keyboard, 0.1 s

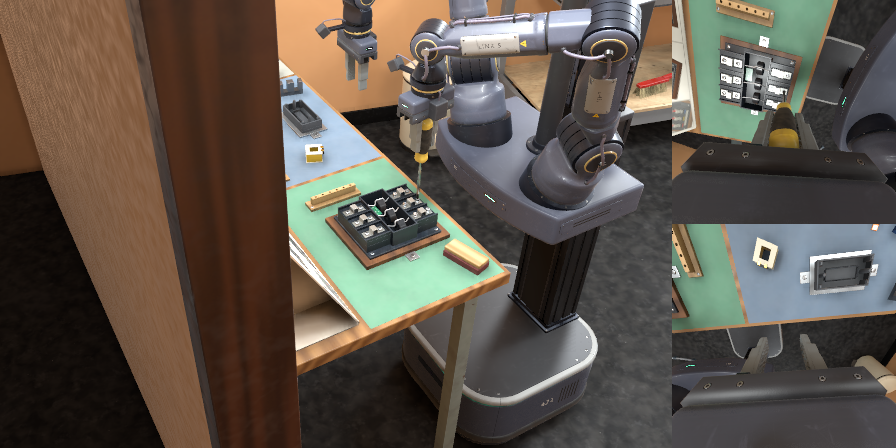R 46 888 1599, 0 100 0, -48 0 88, 45. L 174 851 1273, 0 100 0, 79 0 61, 29. Base. Camera 1915, 0 64 77, 100 0 0

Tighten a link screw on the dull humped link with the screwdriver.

L> e11 x29
